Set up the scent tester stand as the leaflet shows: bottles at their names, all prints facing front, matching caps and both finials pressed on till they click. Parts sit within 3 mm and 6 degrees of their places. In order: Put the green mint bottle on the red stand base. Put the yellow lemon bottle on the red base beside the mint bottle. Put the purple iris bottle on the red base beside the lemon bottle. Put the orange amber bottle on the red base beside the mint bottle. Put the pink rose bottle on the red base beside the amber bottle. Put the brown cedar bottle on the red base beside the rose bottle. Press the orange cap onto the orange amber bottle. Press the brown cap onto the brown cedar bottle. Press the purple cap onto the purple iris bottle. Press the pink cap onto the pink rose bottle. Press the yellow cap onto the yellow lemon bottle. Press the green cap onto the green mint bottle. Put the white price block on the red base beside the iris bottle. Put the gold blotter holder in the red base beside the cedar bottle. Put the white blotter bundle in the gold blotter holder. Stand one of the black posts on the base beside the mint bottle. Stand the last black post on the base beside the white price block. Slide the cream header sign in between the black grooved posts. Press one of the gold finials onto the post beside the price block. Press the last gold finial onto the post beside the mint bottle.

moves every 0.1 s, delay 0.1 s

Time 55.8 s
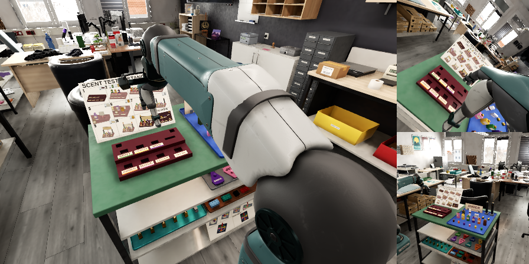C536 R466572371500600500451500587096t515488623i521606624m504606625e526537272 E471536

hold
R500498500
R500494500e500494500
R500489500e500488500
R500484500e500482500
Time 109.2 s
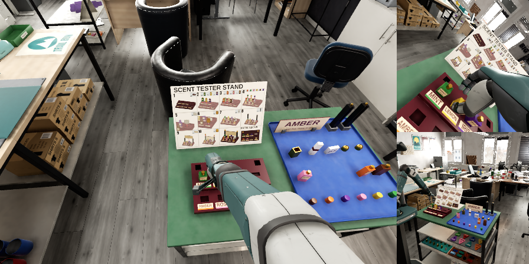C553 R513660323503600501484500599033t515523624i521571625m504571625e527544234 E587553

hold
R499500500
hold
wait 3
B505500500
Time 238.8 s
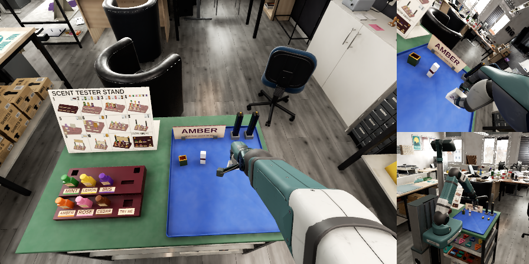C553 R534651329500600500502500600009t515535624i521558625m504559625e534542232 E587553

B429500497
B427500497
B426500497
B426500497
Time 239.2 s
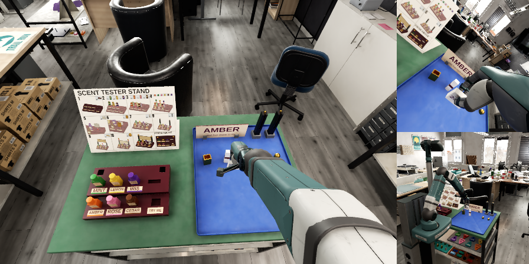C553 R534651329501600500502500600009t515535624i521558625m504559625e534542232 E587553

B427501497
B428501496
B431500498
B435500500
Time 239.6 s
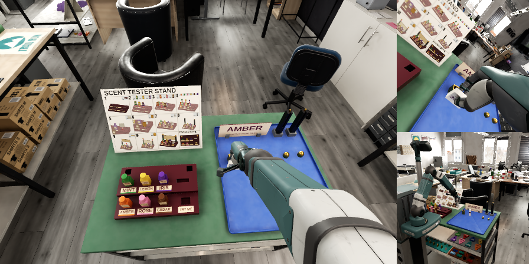C553 R534651329501600500502500600009t515535624i521558625m504559625e531542232 E587553

B440500498
B445500497
B452500498
Rt501517494m501493497 B458500499
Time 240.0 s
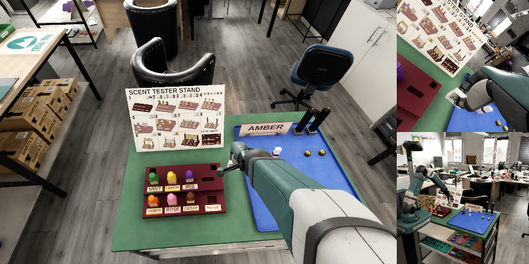C553 R534651329501600500502500600009t515535624i521558625m504559625e532542232 E587553

B466500499
B474500499
B483500499
B492500500
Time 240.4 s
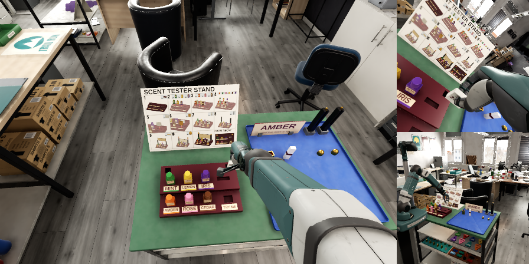C553 R534651329501600500502500600009t515535624i521558625m505559625e535542232 E587553

hold
hold
R498508499500499500500
R494518498500498499500
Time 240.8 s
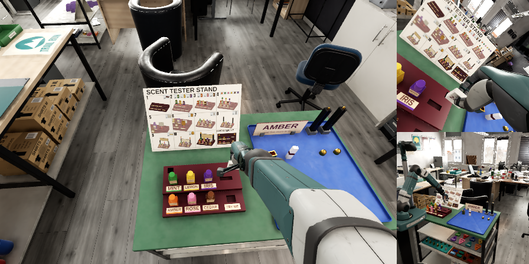C553 R534652329501600500502500600009t515535624i521558625m505559625e534543232 E587553

R491529498501497499500
R490533498501496499500
R490530498501496499500
R492524498
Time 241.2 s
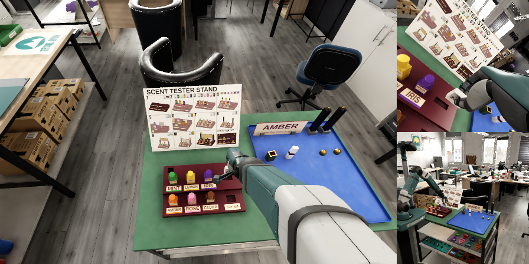C553 R530664328502600501498500600009t515535624i521558625m505559625e533547239 E587553

R496518498500499500500
R498514499
R499510500
R500507500
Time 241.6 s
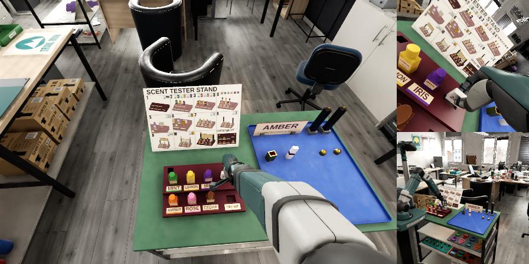C553 R529670327502600501496499600009t515535624i521558625m505559625e533550242 E587553

R500504500
hold
hold
hold
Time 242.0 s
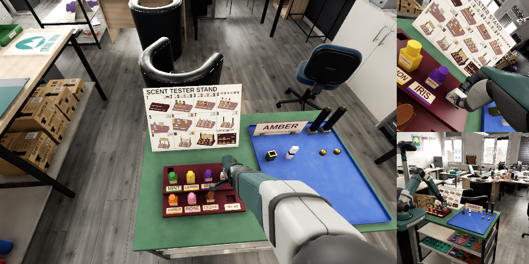C553 R529672328502600501496499600009t515535624i521558625m505559625e533551244 E587553

R500501499
R500503499
R500505499
R500506499
R500506500
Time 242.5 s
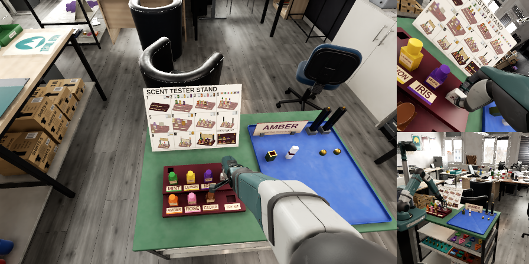C553 R529674327502600501496499600009t515535624i521558625m505559625e533551244 E587553

R500506500
R500505500
hold
hold
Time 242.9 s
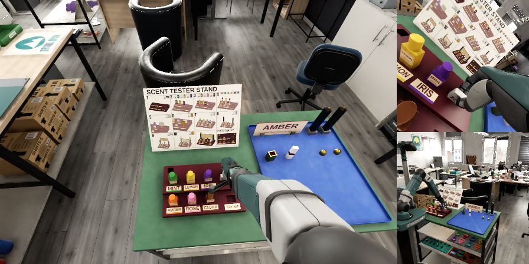C553 R529676327502600501496499600009t515535624i521558625m505559625e533553246 E587553

Rt502516495i500489496m500494497
Rt501507498i500495499m500497499
R500499500t500499500i500501500m500501500
R500496499t500498500i499503500m500503500
R500487500t500496500i499504500m500505500
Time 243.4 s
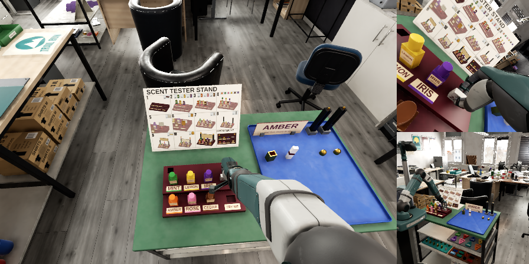C553 R529676327502600501496499600011t515534624i521559626m504560625e533553246 E587553

R499476501500499500500t500488500i500513500m500513500
R495465504500498499500t500488500i500513500m500511500
R490459509500497499500i500509500
R480469520500495499500
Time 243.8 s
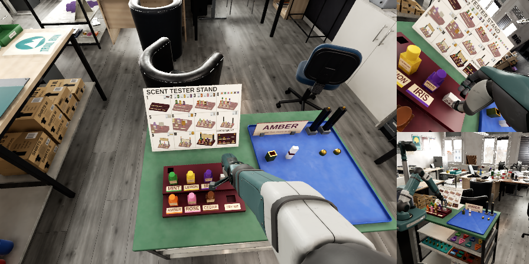C553 R528667328503600501495499600032t515524625i521570626m504571625e532548241 E587553

R472485530500494499500
R468504534500493499500
R468516533500494499500
R470526529500494500500
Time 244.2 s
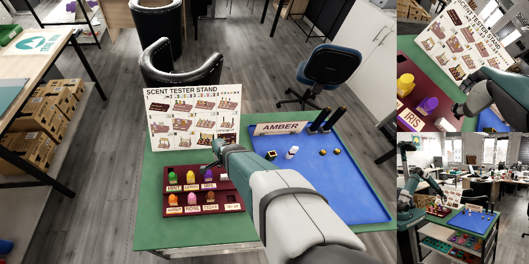C553 R518660339504600501487500599038t515520624i521573626m504573625e529550243 E587553

R474531526500495500500
R480528520501496500500
R486521514501497500500
R492511506
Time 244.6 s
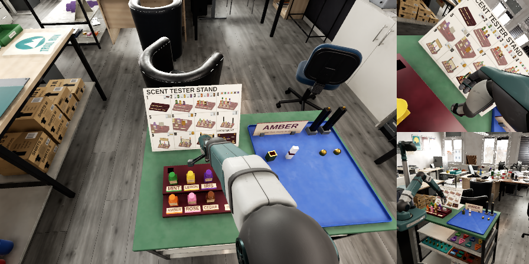C553 R508671350505600500480501598038t515520624i521573626m504573625e524562254 E587553

hold
R499500500
hold
hold
B505500500
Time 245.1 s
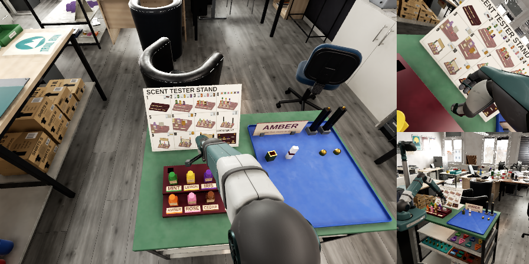C553 R506674352505600501478500598038t515520624i521573626m504573625e523565256 E587553

B515500500
B528500501
B539500503
B548500504
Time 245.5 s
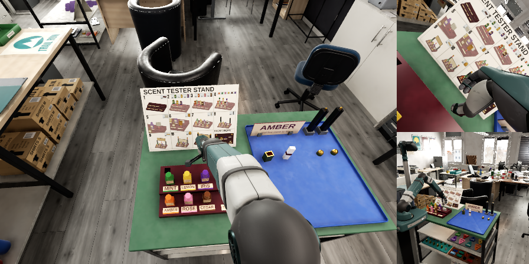C553 R506674352505600501478500598038t515520624i521573626m504573625e524565256 E587553

B556500504
B563500504
B567500505
B569500505
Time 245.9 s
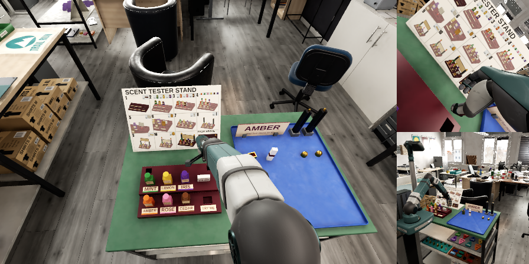C553 R506674352505600501478500598038t515520624i521573626m504573625e523565256 E587553

B569500505
B568500505
B563500505
B556500504
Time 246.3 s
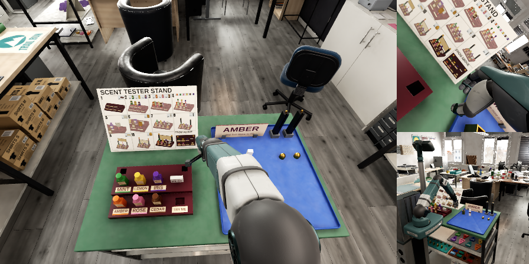C553 R505674352505600501478500598038t515520624i521573626m504573625e523565256 E587553

B548500503
B539500502
B528500502
B517500501
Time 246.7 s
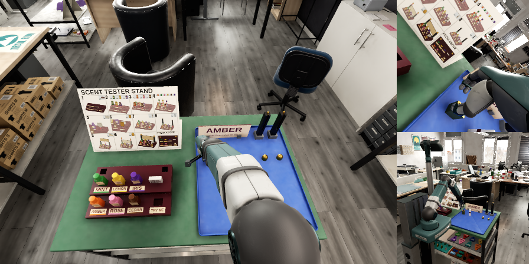C553 R505674352505600501478500598038t515520624i521573626m504573625e523565256 E587553

hold
hold
hold
hold
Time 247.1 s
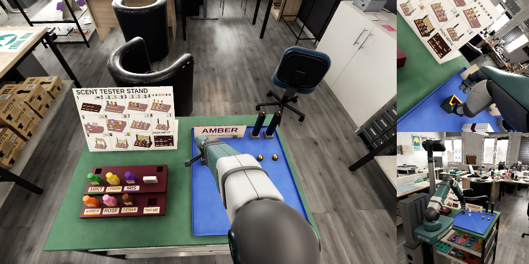C553 R506674352505600501478500598038t515520624i521573626m504573625e523565256 E587553

hold
hold
hold
R504507499500500500500
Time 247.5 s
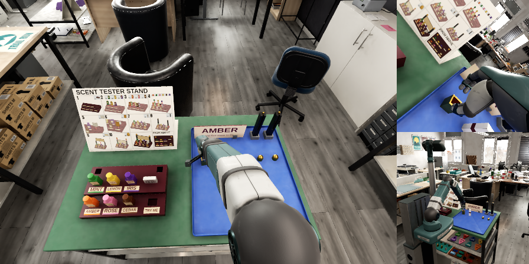C553 R506674352505600501478500598038t515520624i521573626m504573625e523565256 E587553

R507514498
R506518499
R502517500500500500500
R500510500
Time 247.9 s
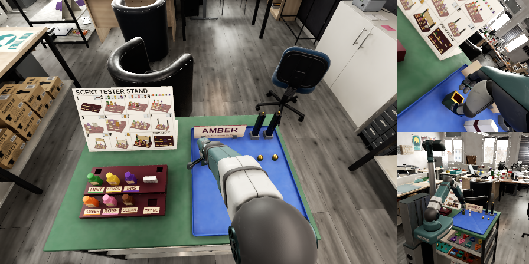C553 R507679351506600501479500598038t515520624i521573626m504573625e523567258 E587553

R500504499
hold
hold
Rt501507500i500493500m500494500
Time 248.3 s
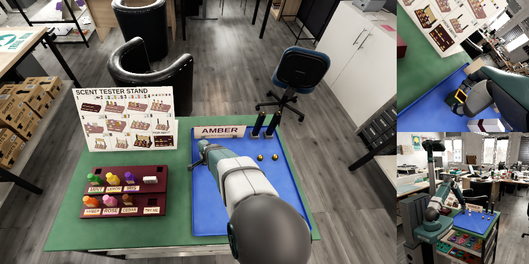C553 R508681351506600501479500598038t515520624i521573626m504573625e523569259 E587553

Rt501503500i500498500m500499500
Rt501509499i500494499m500498500
Rt500505500i500494500m500495500
Rm500495500
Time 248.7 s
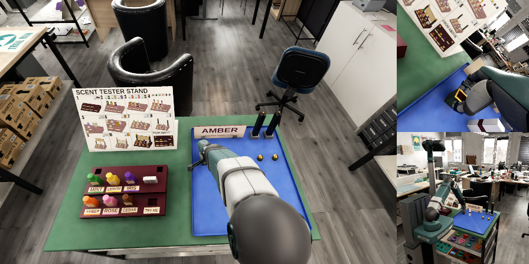C553 R508681351506600501479500598027t516527624i521568625m504570625e523569259 E587553

Rt500498500i500501500m500495500
Rt500498500m500495500
R500500500t500507498i500494498m500498499
Rt501516496i500488497m500498498
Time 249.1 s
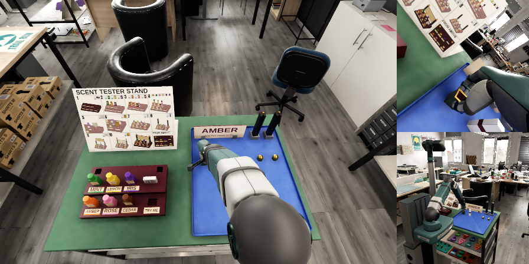C553 R508681351506600501479500598024t515526624i521566625m504564626e523569259 E587553

Rt501521494i500486496m500497498
R501498499t502519495m500495498
R503489495
R507478489500501500500
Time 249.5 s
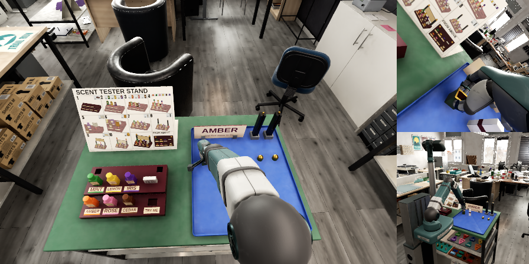C553 R508680350506600501479500598021t515529624i522564625m504565625e524567258 E587553

R514474477500502500500
R522475465500503500500
R526476458500504500500
R527477456500504500500
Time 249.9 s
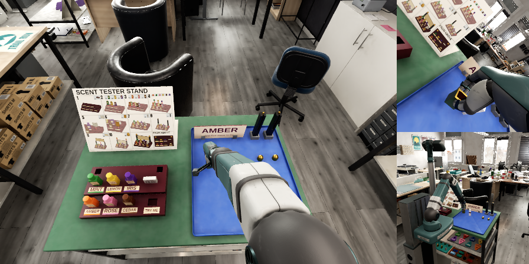C553 R514671340506600502482499598021t515529624i522564625m504565625e526558251 E587553

R527477457499505500500
R527477457499505500500
R527477457499505500500
R527478458499505500500
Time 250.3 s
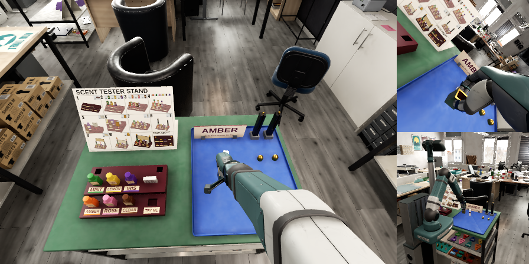C553 R525661322505600502489499599021t515529624i522564625m504565625e531545236 E587553

R523482466499505500500
R517487475
R510493486499502500500
hold
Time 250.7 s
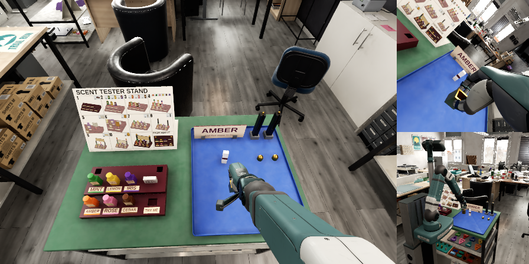C553 R533654309506600501495499600021t515529624i522564625m504565625e534537220 E587553

R502500500499500500500t504518494
hold
hold
R500499499 B494500500
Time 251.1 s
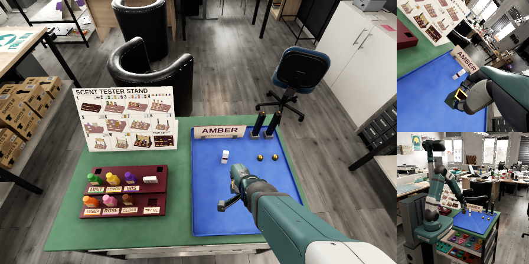C553 R533654309506600500495500600021t516529624i522564625m504565625e534537220 E587553

B484500500
B471500499
B459500498
B449500497
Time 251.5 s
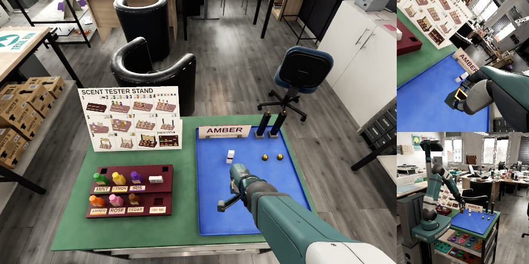C553 R533654309506600500495500600021t516529624i522564625m504565625e533537220 E587553

B442500497
B437500497
B432500497
B432500497
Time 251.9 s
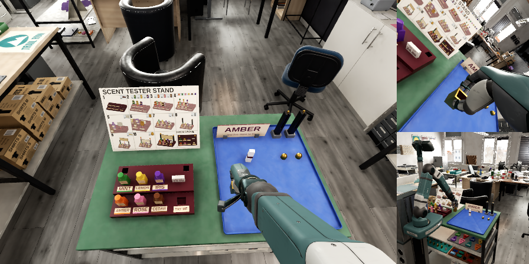C553 R533654309506600500495500600021t516529624i522564625m504565625e534537220 E587553

B432500497
B436500497
B442500497
Rt502517495i499486496 B450500498
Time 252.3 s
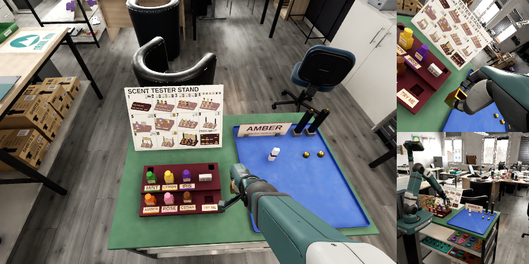C553 R533654309506600500495500600021t516529624i522564625m504565625e537537220 E587553

B459500499
B470500499
B483500499
hold
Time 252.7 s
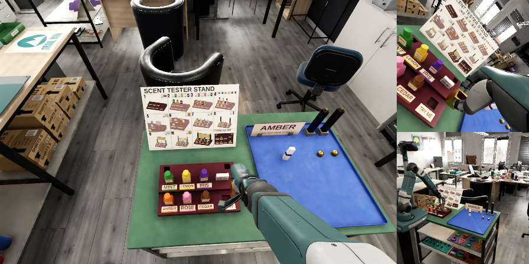C553 R534654309506600500495500600021t516529624i521564625m504565625e535537220 E587553

hold
hold
R499500500
hold
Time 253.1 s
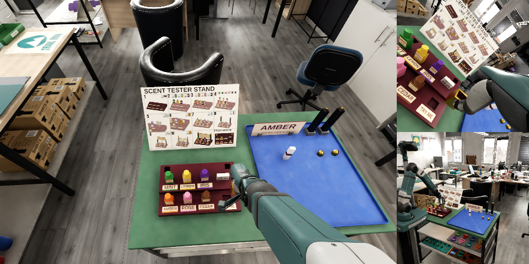C553 R533654309506600500495500600021t516529624i521564625m504565625e534537220 E587553

hold
R498508499
R495518499
R493528499501499500500
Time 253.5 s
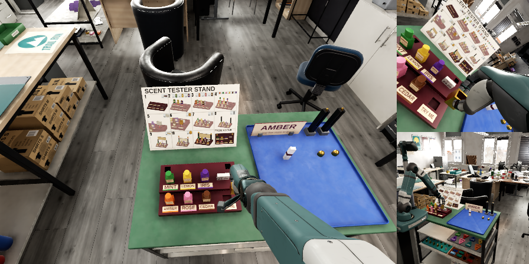C553 R533656309505600500495500600021t516529624i521564625m504565625e534537221 E587553

R492533499501499500500
R492530499501499501500
R493524499
R496518499
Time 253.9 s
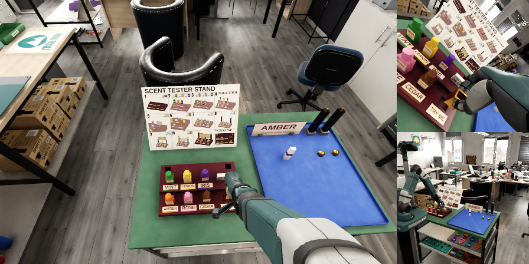C553 R530669309505600501493499600021t516529624i521564625m504565625e533542230 E587553

R499514499
R500510500
R500508500
hold
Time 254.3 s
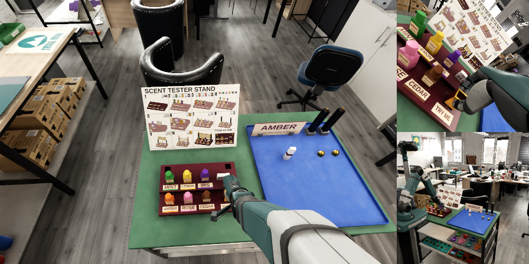C553 R529674309504600501493499600021t516529624i521564625m504565625e533545236 E587553

hold
hold
R500501500
R500504500
R500505500
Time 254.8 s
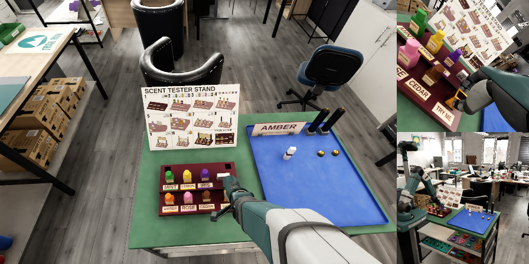C553 R529676309504600501493499600021t516529624i521564625m504565625e533546237 E587553

R500505500
R500505500
R500506499
R500506499
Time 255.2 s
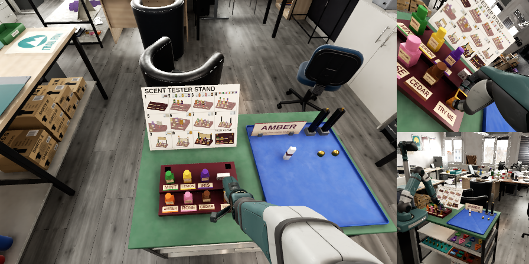C553 R529678309504600502493499600021t516529624i521564625m504565625e533547239 E587553

R500506499
R500504500
Rt501517495i499486495m500496499
R500501500
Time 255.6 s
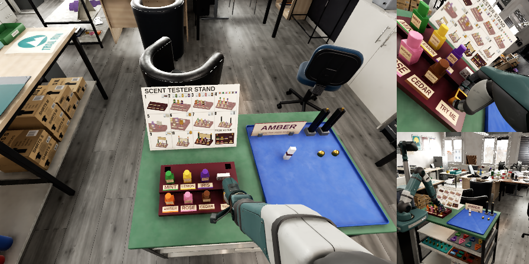C553 R529680309504600502493499600021t515529624i521564625m504565625e533548240 E587553

hold
hold
R500500500t502511497i499492497m500498499
Rt500502500i500499500m500499500
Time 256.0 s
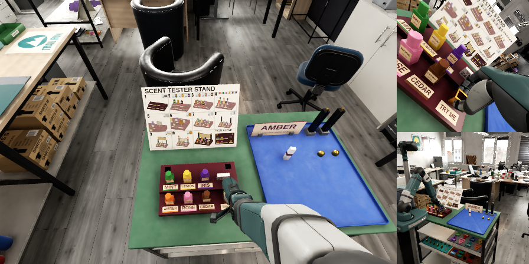C553 R529680309504600502493499600021t515528624i521564625m504565625e533548241 E587553

R500499500t500498500i500502500m500502500
R500497500t500496500i500504500m500504500
R501487502t500493500i500508500m500508500
R503476507i500507500
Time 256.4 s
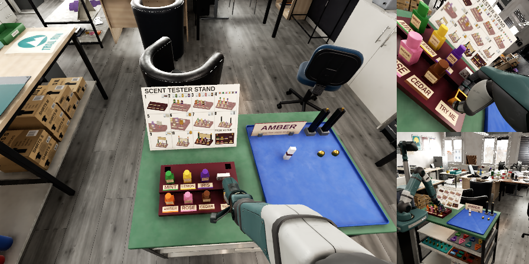C553 R529678309504600501493499600030t515524624i521569625m504570625e533547239 E587553

R510472520500503500500m500504500
R516475534499505501500
R521483545499506501500
R523490549500506501500
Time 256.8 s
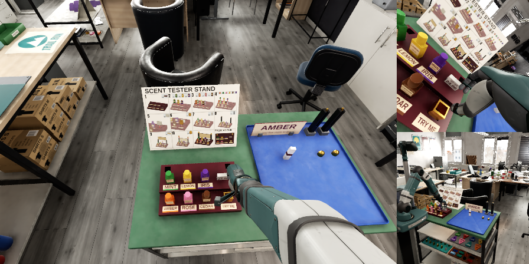C553 R533668319504600501498499600038t514520624i521573625m504573625e534545236 E587553

R524494549500506501500
R524494548500506502500
R524494548501506502500
R522495546501505501500
